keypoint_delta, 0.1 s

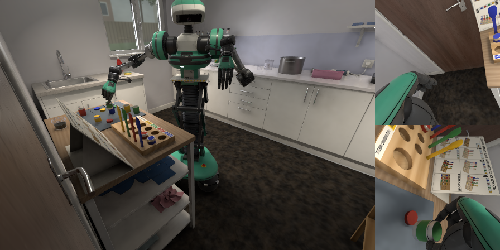R -541 367 1070, -43 90 -11, 27 1 -96, 20, tips 15 22 124, 16 70 125, 7 45 63, -10 43 56, -22 41 51. L 171 219 880, 0 100 0, 23 0 97, 96, tips 15 12 123, 21 -106 124, 4 -106 125, -13 -107 122, -28 -104 102. Base. Camera 1347, -1 46 89, 100 3 0

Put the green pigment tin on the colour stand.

R543500474505501470503500501t502521495i502480495m500500500r500500500l500500500 L500500500
